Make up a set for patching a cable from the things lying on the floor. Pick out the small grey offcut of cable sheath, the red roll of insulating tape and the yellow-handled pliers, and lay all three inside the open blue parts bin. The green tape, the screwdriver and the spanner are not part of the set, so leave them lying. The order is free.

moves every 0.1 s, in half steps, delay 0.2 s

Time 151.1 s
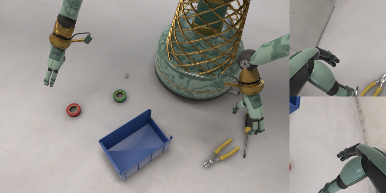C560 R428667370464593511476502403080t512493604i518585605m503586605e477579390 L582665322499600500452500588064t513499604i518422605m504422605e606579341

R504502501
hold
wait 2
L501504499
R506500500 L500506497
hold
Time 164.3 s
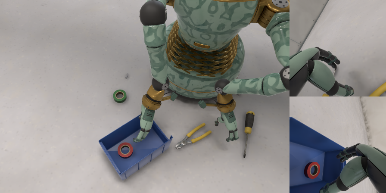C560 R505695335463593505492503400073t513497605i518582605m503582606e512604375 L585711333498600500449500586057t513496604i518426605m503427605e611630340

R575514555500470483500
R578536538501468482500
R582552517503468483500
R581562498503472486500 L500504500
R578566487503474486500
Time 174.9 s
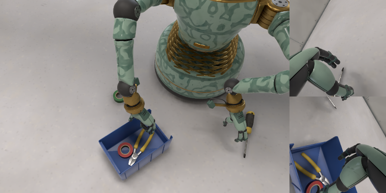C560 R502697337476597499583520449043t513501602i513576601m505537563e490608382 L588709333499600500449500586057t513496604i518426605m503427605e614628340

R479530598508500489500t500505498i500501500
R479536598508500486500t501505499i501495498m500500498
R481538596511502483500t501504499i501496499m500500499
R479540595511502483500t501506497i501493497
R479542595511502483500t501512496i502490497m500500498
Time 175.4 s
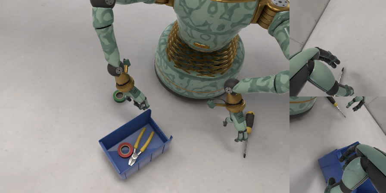C560 R496705364487599505585513449026t513513592i513566592m505537562e473612398 L588709333499600500449500586057t513496604i518426605m503427605e614628340

R481544593513502482500t500501500i500500501m500500501e468544558
R479544592510502482500t499501500i500496500m500499500e475546557
R479544592510502484500t500495501i499505502m500500502
R482546592510504487500
R482546592507502490500
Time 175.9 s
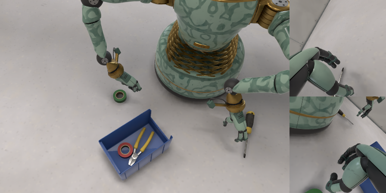C560 R491715388503599513586504448016t514520590i514559591m505536561e465621411 L588709333499600500449500586057t513496604i518426605m503427605e614628340

R484546591507502490500
R485542581504502493500
R486536568503500497500
R492522542
hold
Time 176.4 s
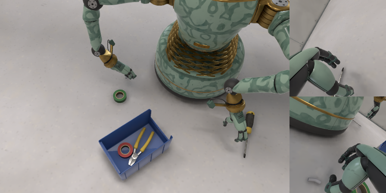C560 R486729415515597518584497446020t514517590i514562591m505537562e463635426 L588709333499600500449500586057t513496604i518426605m503427605e614628340

R501500501
hold
Rt500501500i500498500
R501512499t500505500i500495500
R501530499
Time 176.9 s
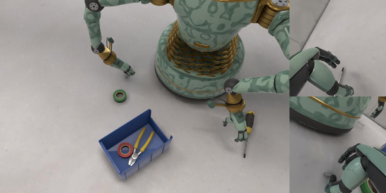C560 R485731419515597519584498446020t514517590i514562591m505537562e463636426 L588709333499600500449500586057t513496604i518426605m503427605e614628340

R500540500i500495500
R500540500i500495500
R501526499t500501500i500495500
R503510500t501502500i501495500
Rt500503501i500495500
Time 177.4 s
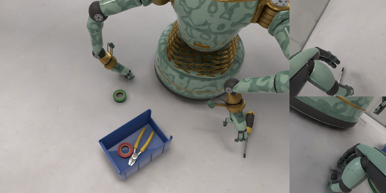C560 R485740419515597519584498447012t514522590i514555592m505537562e466644423 L588709333499600500449500586057t513496604i518426605m503427605e614628340

Rt500504501i500495500
Rt500504501i500495500
R503504500t500504501i500495500
Rt500504500i500495500
Rt500505501i501495500
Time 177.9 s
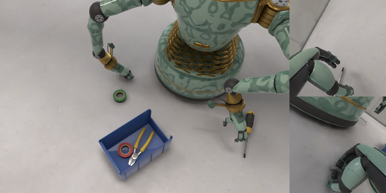C560 R485740419514597519584498446007t515524590i515548592m505537562e466645422 L588709333499600500449500586057t513496604i518426605m503427605e614628340

Ri501495500
Rt500505501
Rt500501500i500499499
Rt500503499i500498498m500500499
R504504499t501506498i501496497m500500497
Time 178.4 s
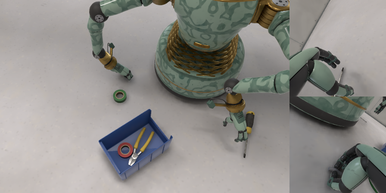C560 R485740419514597519584498446003t515525590i516544592m505537562e466645422 L588709333499600500449500586057t513496604i518426605m503427605e614628340

R508486486500504500500i501495497
R513460467500512500500t500506498i501494497m500500497
R518442448500522500500t500505498i500496498m500500497
R525438429499528499500t499503499i500498499
R526444422499534499500m500500497
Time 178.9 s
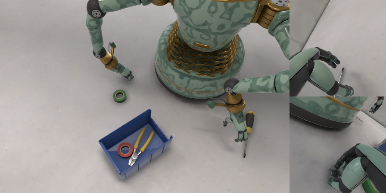C560 R487734414515597518581498441000t515527590i516543591m505537559e465641423 L588709333499600500449500586057t513496604i518426605m503427605e614628340

R525452423499536499500t500503499
R524458431500536500500
R522462438500536500500
R519466443497538500500i500498499
R518470445497538500500
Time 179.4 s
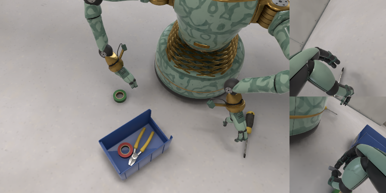C560 R494719392520597511554498416001t515527590i516543591m505537556e463629427 L588709333499600500449500586057t513496604i518426605m503427605e614628340

R518472448499536499500
R518474450500536500500
R517474452499536501500
R514474452499536501500
R512474448499538501500
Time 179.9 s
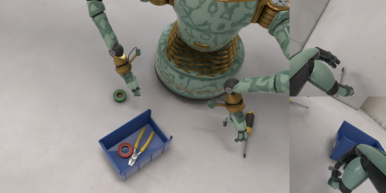C560 R499712379523597503525498403001t515527590i516543591m505537556e463631430 L588709333499600500449500586057t513496604i518426605m503427605e614628340

R515474445496538501500
R518476445496536501500
R519480443499536501500e505524458
R519484440499536501500
R521490436499538501500
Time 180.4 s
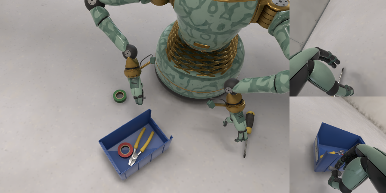C560 R504705362521598493486496401001t515527590i516543591m505537556e464638423 L588709333499600500449500586057t513496604i518426605m503427605e614628340

R522494429500538503500
R525498423500536503500
R526500414499536501500t500504498i500497499
R526504405499536501500t501505498i501496499m500500499e558526419
R526506411499530501500i501495498m500501498e560522430
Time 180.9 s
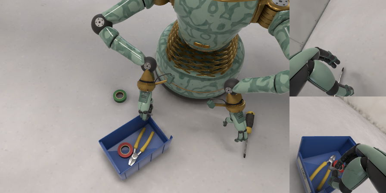C560 R510703344516598487455496411001t515527590i516543591m505537556e470644405 L588709333499600500449500586057t513496604i518426605m503427605e614628340

R524506425500524500500t500506497i501495497e555514445
R514504452500514500500i501495497m500501498
R504502482
R501502496499500501500
Rt500504499i500497499
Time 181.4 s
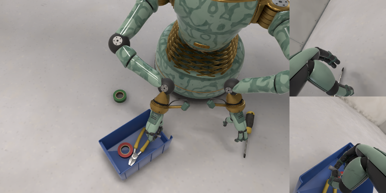C560 R516703325513598484437496423001t515527590i517543592m506538553e486648386 L588709333499600500449500586057t513496604i518426605m503427605e614628340

R500506500m500499501
R499528499m500499502
R499560499
R500586500m500500502
R500602500t501505498i501496498
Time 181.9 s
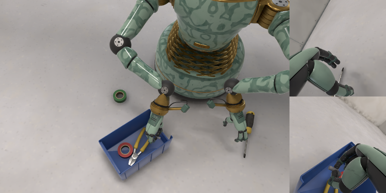C560 R516710325513598484437495423000t515527591i516543592m506537555e487651386 L588709333499600500449500586057t513496604i518426605m503427605e614628340

R500604500t501506497i501495497e541550510
R500598500m500500499e550550510
R500578500t500507497i500494497m500500498
R499552501i500494496
R499528501t501508496
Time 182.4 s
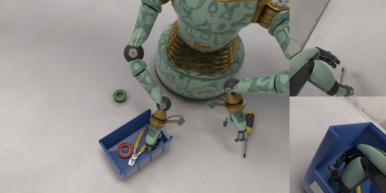C560 R516734325513598484437496423000t515527591i517543592m506537555e497661388 L588709333499600500449500586057t513496604i518426605m503427605e614628340

Rt501506497i501495497m500501499
Rt501504498i501497499
Rt500504498m500500501
hold
Rt500502499i500498499m500500501
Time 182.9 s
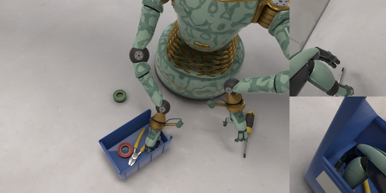C560 R516738325513598484437495423001t515527591i516543592m506538553e502664388 L588709333499600500449500586057t513496604i518426605m503427605e614628340

R501502499t500499500i499500499m500500499
R501500499t500498500i499501500
R500498500t500497500i499503500m500500499
R497478500t500496500i499504500
R497450500t499492500i498513499m500499502
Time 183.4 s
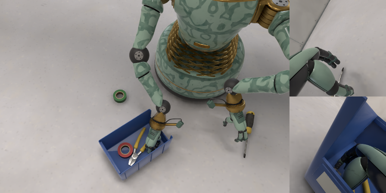C560 R516738325513598484437495423003t515525591i516545593m506538553e502664388 L588709333499600500449500586057t513496604i518426605m503427605e614628340

R499426501t499492500i498514499m500499506
R497410503t500496500i499511499m500499506e446460503
R497402506t500500499m500500505e449458506
R500400508t500502500m500500504e456456504
R503402511t500501500e463456503
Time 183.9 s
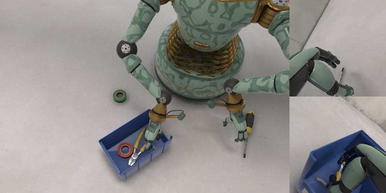C560 R515716326513598484437495423018t514518591i514559591m506536559e489654388 L588709333499600500449500586057t513496604i518426605m503427605e614628340

R504404513e469454500
R504412510e477460500
R504428510
R503456506
R501486501
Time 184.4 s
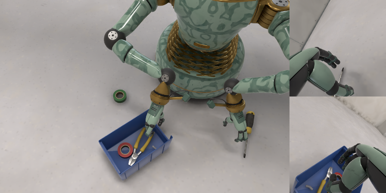C560 R516692329513598483437495423017t514519591i514560591m506536562e482644388 L588709333499600500449500586057t513496604i518426605m503427605e614628340

hold
hold
hold
hold
hold
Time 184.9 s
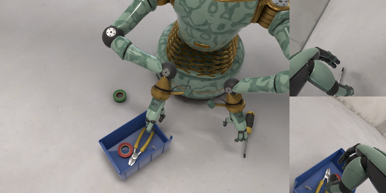C560 R516688330513598484437495423017t514519591i514560591m506536562e481641387 L588709333499600500449500586057t513496604i518426605m503427605e614628340

hold
hold
hold
hold
hold
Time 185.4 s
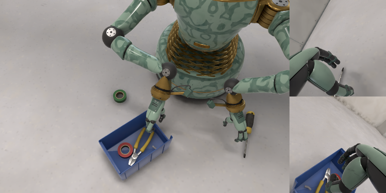C560 R516688330513598484437495423017t514519591i514560591m506536562e481641387 L588709333499600500449500586057t513496604i518426605m503427605e614628340

done
